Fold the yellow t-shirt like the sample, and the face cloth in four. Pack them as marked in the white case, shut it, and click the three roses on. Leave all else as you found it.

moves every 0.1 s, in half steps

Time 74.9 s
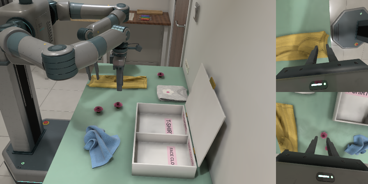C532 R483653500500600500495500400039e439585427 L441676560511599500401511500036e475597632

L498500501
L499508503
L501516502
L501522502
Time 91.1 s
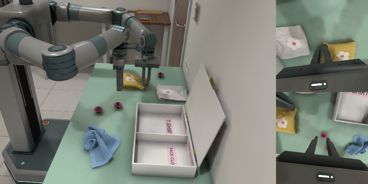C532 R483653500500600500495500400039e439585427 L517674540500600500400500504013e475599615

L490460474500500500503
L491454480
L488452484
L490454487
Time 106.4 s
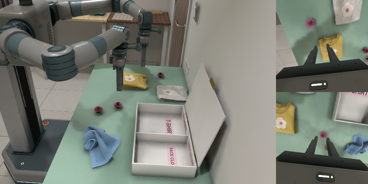C532 R483653499500600500495500400039e439586426 L513657573499600491496491400040e470587653

L497498499 B495476500
B494467501
B493460501
B491453501
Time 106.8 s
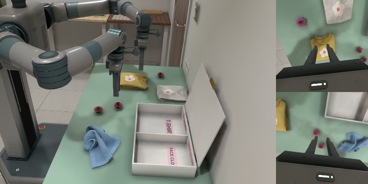C532 R480653485500600500495500400039e436586414 L509657559499600491496491400040e467587642

B490447500
B489442500
B488437501
B487433501
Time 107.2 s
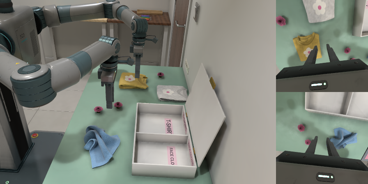C532 R474653461500600500495500400039e431586391 L503657535499600491497491400040e462587618

B487430501
B487428500
B486426501
B486426501
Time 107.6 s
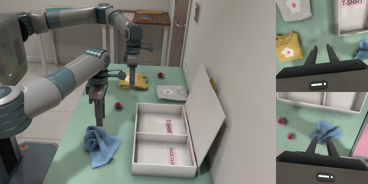C532 R468653431500600500496500400039e424586362 L497657506499600491497491400040e455587589

B487428501
B487430500
B487432501
B488435501
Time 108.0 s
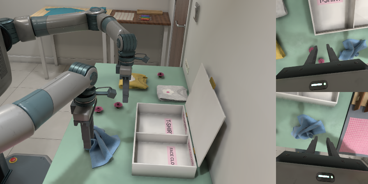C532 R461653403500600500496500400039e418586333 L490657478499600491497491400040e448587560

B489440501
B490446500
B491453500
B492459500
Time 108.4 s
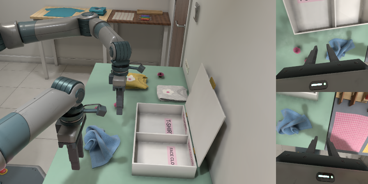C532 R457653381500600500496500400039e413586311 L485657456499600491497491400040e443587538

B494467501
B495474501
B497483500
B498491500
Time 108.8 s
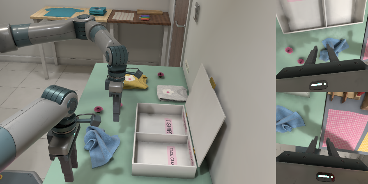C532 R454653371500600500496500400039e411586299 L483657447499600491497491400040e440587527

hold
hold
hold
hold
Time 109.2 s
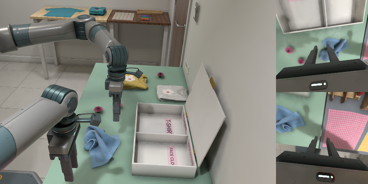C532 R455653372500600500496500400039e411586299 L483657447499600491497491400040e440587526

hold
hold
hold
hold
R499498503500506500500 L498498505500502500500
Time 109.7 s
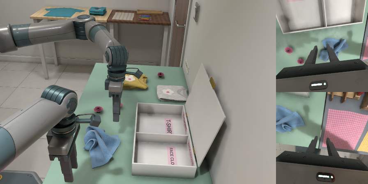C532 R454653372500600500496500400039e411586299 L483657447499600491497491400040e440587526

R498498505500514500500 L497498508500506500500
R500498509500526500500 L497498512502510499500
R501500511500534500500 L499498516502514499500
R502500514500542500500 L498498519502518499500
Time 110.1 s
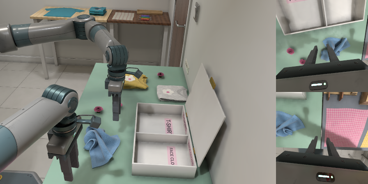C532 R455653373500600500483500401039e411586299 L483657448499600492492492401040e440587527

R502500514500546500500 L499498521502520499500
R501500517500550500500 L497498521504520498500
R501502517500550500500 L498498523504520498497
R502502519500552500500 L497498521504520498497
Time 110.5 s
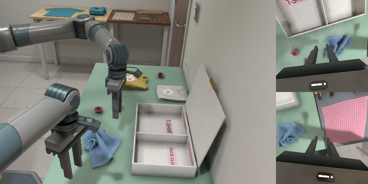C532 R455653375500600500458500409039e413586301 L483657452499600493481493402037e439587529

R504504518499550498500 L499498521502522499500
R504502518499552498500e516496519 L499498521502522499500
R504504518500552500500e516496519 L499498521504522498500
R502502519500552500500e513492518 L499498521504520498500
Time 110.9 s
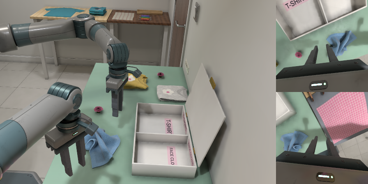C532 R456654378500600500434500425039e415585303 L483657455499600495470495405037e439587530

R503504521500550500497 L498500519504520498500
R503504521500550500500 L497500517504520498500
R505504520500550500500 L496498515502522499500
R505504520500552500500 L498498514504522498500e499498503
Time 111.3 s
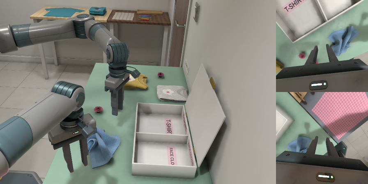C532 R457655381500600500416500445036e417585306 L483657457499600497459497409037e438588531

R503506521500552500500 L497498512502522499500e499496503
R504506522500552500500 L499498512504522498500
R503506521500550500500 L498498510504520498500
R506506522500550500500 L497498508504520498500
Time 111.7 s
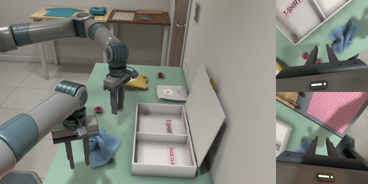C532 R458656384499600500404499471036e419584308 L483657459500600498449498414037e438587532

R506504522499550498500 L496498506502520499500
R505506524499552498500 L495498504502520499500
R506504526499552498500 L497498504502520499500
R507506528502552499500 L496498502502520499500
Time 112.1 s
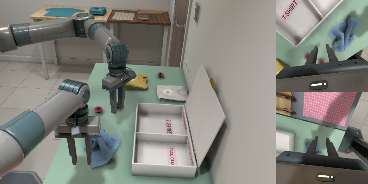C532 R460657388500600499400500498036e421585312 L483657460500600500440500420037e438587532

R508506527502550499500 L497498499502518499500
R509506529500550500500 L497498499500518500500
R509506529500550500500 L497498499500518500497
R508508531500552500500 L496498502500518500500
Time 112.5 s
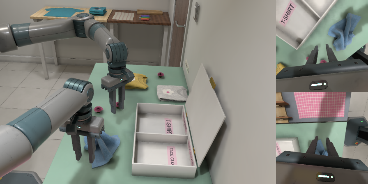C532 R461659392500600500403500525036e424585315 L483657460500600500432500426034e438587532

R508508531500552500500 L496500502500518500500
R508510531500552500500e519502531 L496500502500516500500
R508510531500550500500e517498532 L496500500500516500500
R508510531499550498500 L496500500500516500500
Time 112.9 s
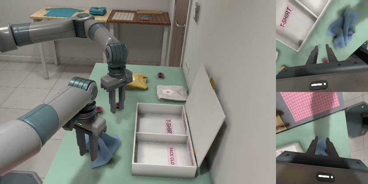C532 R463660397499600500414500551036e427585320 L483657460500600500426500433034e438587532

R509512529499550498500 L496500500500518500500
R509510529499552498500 L498498501500518500500
R508512527502552499500 L498498501500518500500e501498497
R506514526502552499500 L496500500500516500500
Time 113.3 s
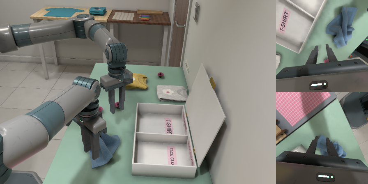C532 R465662401500600500431500573036e429585324 L483657460500600500420500440034e438588532

R504516522502552499497 L496500500500516500500
R503518521500552500497 L496500500500516500500
R501522517500548500500 L496500500500518500500
R501532517500540500500 L496500500499520498500
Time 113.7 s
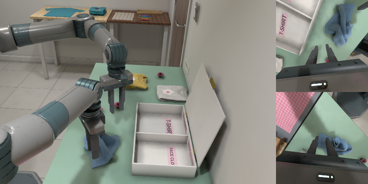C532 R465666404500600500454500589033e431587327 L482658460500600500415500448034e438588532

R500544513500528500500 L496502500499522498500
R499552512500516500500 L496502500500522500500
R497552508500508500500 L497500499500520500500
R498538505
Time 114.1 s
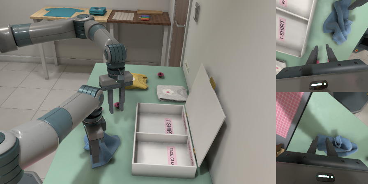C532 R466674406499600500463500593033e432591329 L482658460500600500409500458034e438588533

L498498501
R498508501
hold
hold
hold
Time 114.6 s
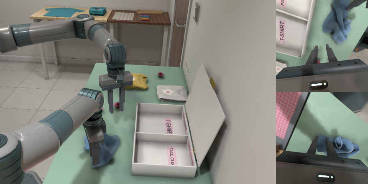C532 R466676406500600500463500593033e432593330 L482658460500600500408500460034e438588533

hold
L497498499
L496498497
R498498496
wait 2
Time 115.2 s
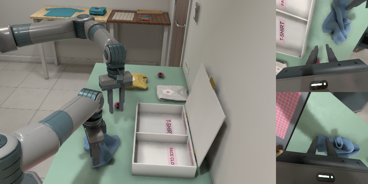C532 R466676406500600500463500593033e432593329 L482658460500600500409500460034e438588533

hold
R498498501
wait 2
R498504501
R501512502
R502518504
R502514504
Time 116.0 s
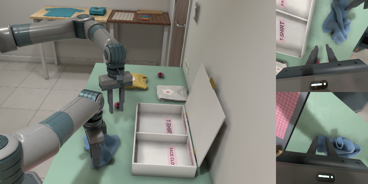C532 R466677406499600500463500593033e432594330 L482658460500600500409500460034e438588533

hold
R498500501
R497500499
R497500499
R497502499500500500497
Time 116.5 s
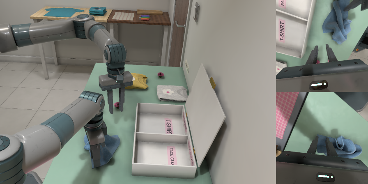C532 R466678407500600500463500593033e433595330 L482658460500600500409500460034e438588533

R497504499
R498504501499500498495
R498504501
R498502501500500500497
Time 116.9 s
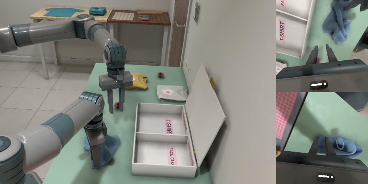C532 R466679407500600500463500593024e433595330 L482658460500600500409500460034e438588533

R497502499
hold
R497502499
R497502499500500500495
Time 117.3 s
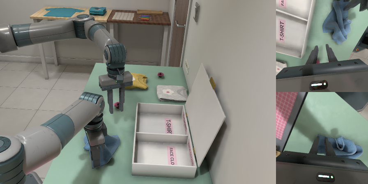C532 R466679407500600500463500593019e433595330 L482658460500600500409500460034e438588533

hold
R499504498
hold
R499504498500500500497
L499498498
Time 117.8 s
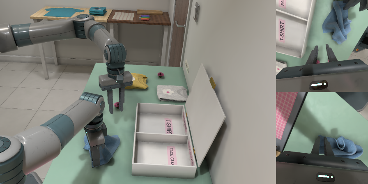C532 R466680407500600500463500593017e433596330 L482658460500600500409500460034e438588533

hold
hold
R497504499499500498495
hold
hold
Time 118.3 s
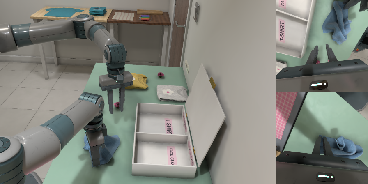C532 R466680407500600500463500593012e433596330 L482658459500600500409500460034e438588533

hold
R497502499500500500497
hold
R499504498
hold
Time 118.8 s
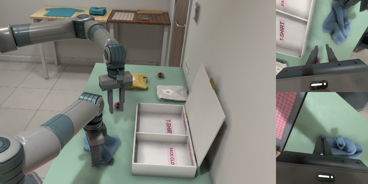C532 R466680407500600500463500593008e433596330 L482658459500600500409500460034e438588533

R497504499498500501497
hold
hold
hold
R497502499500500500500
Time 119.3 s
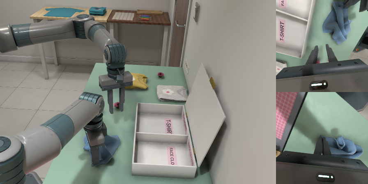C532 R466680407500600500463500593005e433595330 L482658459500600500409500460034e438588533

R497504499500500500490
hold
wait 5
R498496496500494500500
R499488494500488500500
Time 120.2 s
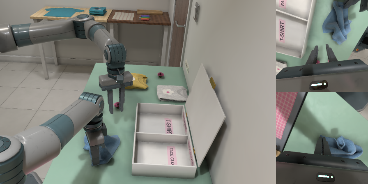C532 R466679407500600500462500592004e433595330 L482658459500600500409500460034e438588533

R499480489500478500500
R501474488500472500500
R502476486500464500500
R503482488500460500500
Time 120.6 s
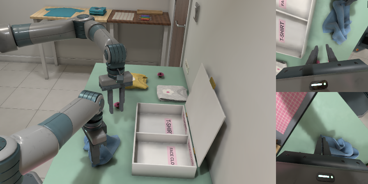C532 R467676405500600500448500586004e432594329 L482658459500600500409500460034e438588533

R507488486500456500500
R508490483500456500500
R509492482500454500500
R508492480500454500500
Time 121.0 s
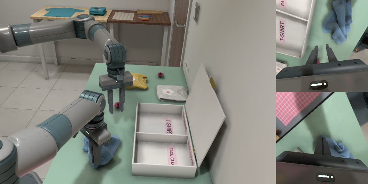C532 R468675402500600500429500571004e431593327 L482658459500600500409500460034e438588533

R510492480500454500500
R514494478500454500500
R515494475500454500500
R517494474500456500500
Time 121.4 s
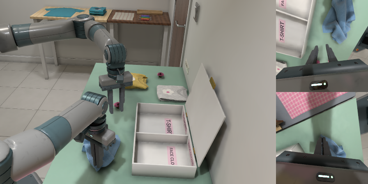C532 R470674399500600500414500552004e430593325 L482658459500600500409500460034e438588533

R518496472500456500500
R519496471500456500500
R520496468500454500500
R522496467500454500500e497498493
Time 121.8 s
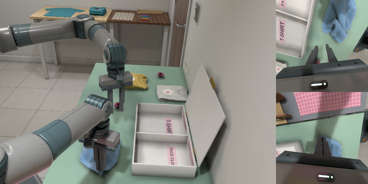C532 R473674394499600500405499530004e429594323 L482658459500600500409500460034e438588533

R520496468499456498500
R521498470499462498500
R517498474499468498500
R514498478500474500500
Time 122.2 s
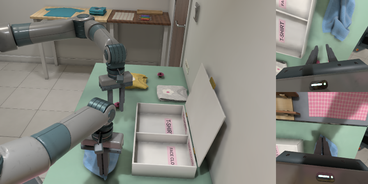C532 R477674389500600500400500510004e428593321 L482658459500600500409500460034e438588533

R508498485500482500500
hold
hold
R498498501
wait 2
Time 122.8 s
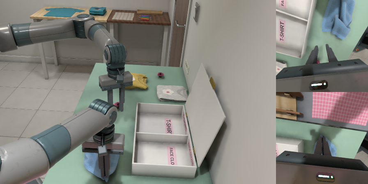C532 R478674388500600500400500504004e428593320 L482658459500600500409500460034e438588533

hold
L498498487500502500500
L501500473
L503502454500506500500
L502506439500506500500
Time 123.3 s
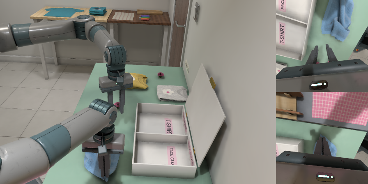C532 R478674388500600500400500504004e428593320 L482658455500600500408500461034e439588530

L503514428500510500500
L502522421500510500500
L501538422500512500500
L501550431501512497500e516528437
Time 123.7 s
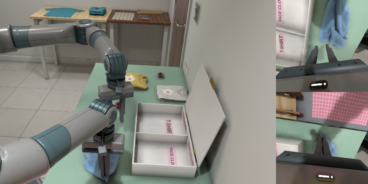C532 R478674388500600500400500504004e428593320 L483662443499600500406499466034e442591520

L496560449501510497500e514534449
L494564469e509536467
L492560484e505534482
L492552493
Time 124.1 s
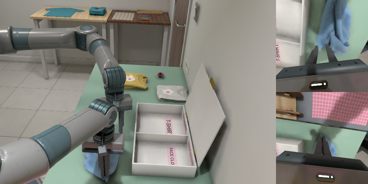C532 R478674388500600500400500504004e428593320 L482672438500600501405500470034e444595513

L495532498
hold
hold
hold
hold
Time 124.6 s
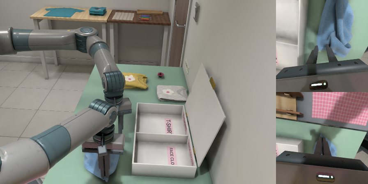C532 R478674388500600500400500504004e428594320 L482675438500600500405501470034e444598513

hold
hold
L499498503
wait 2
L499506503
L496518502
L496528502
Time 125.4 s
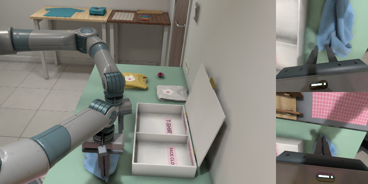C532 R478674388500600500400500504004e428594320 L482677438500600501405500470034e444598513

L496530502
L498526501
L498520501
L498516501
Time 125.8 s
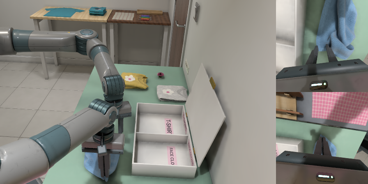C532 R477674388500600500400500504004e428594320 L482680438501600500405501470034e444600513

L498512501
L498508501500500500494
hold
L498506501500500500500
hold
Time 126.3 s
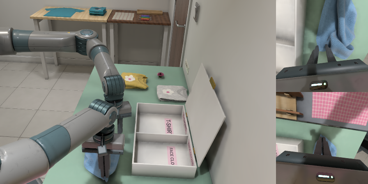C532 R478674388500600500400500504004e428594320 L482680438500600500405500470029e444601513

L498506501500500500497
hold
hold
L499504503
L499504503500500500496
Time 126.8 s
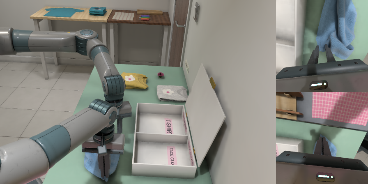C532 R478674388500600500400500504004e428594320 L482680438500600500405500470026e444601513

hold
L498506501
hold
L498506501499500498497
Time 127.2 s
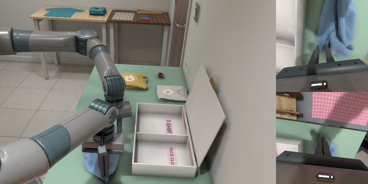C532 R478674388500600500400500504004e428594320 L482680438500600500405500470020e444601513

hold
hold
hold
L499504503500500500496
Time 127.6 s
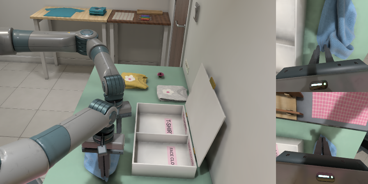C532 R478674388500600500400500504004e428594320 L482680438500600500405500470016e444601513

hold
hold
L499506503
L499506503502500499496
hold
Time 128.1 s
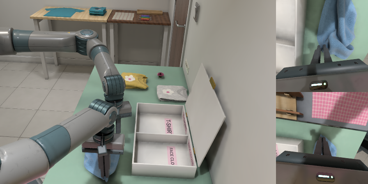C532 R478674388500600500400500504004e428594320 L482680438500600500405500470012e444601513

hold
hold
L496504502500500500497
hold
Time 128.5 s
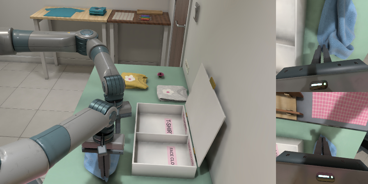C532 R478674388500600500400500504004e428594320 L482680438500600500405500470010e444601513

hold
L499506503
L499506503500500500497
L499506503500500500505
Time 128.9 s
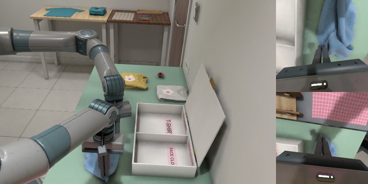C532 R478674388500600500400500504004e428594320 L482680438500600500405500470006e444601513

hold
hold
L498506501500500500506
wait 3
L499504503500500500490
hold
L499506503
hold
hold
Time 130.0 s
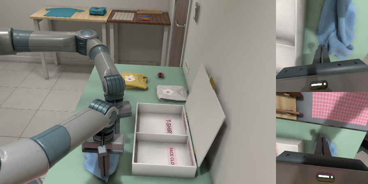C532 R478674388500600500400500504004e428594320 L482680438500600500405500470004e444601513

hold
R498492501 L497494504500504500500
R499486503 L495480504500510500500
R497474504 L494460507500516500500
R496462506 L491442509500520500500
